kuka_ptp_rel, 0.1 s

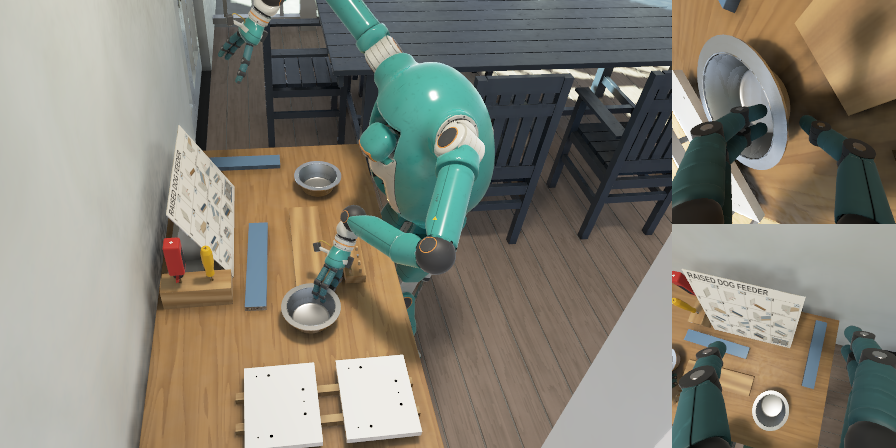R joints 149 83 -113 108 -78 71 -42, 506 -262 474, 56 0 -83, 4 -100 3, 126, tips 0 -75 146, 12 74 147, -12 74 147. L joints 56 65 -75 126 -151 89 -63, 416 291 38, 45 32 -83, -68 -48 -55, 35, tips 0 26 146, 12 -26 146, -12 -26 146. Torso joints 474. Base. Camera 805 1254 1283, -29 -67 -68, -93 36 4

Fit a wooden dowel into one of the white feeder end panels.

L: GRIP(26.7)
L: SET_thumb({thumb_x 0.0, thumb_y -2.2, thumb_z 0.0})
L: SET_index({index_x 0.0, index_y 1.7, index_z 0.0})
L: SET_middle({middle_x 0.0, middle_y 1.7, middle_z 0.0})
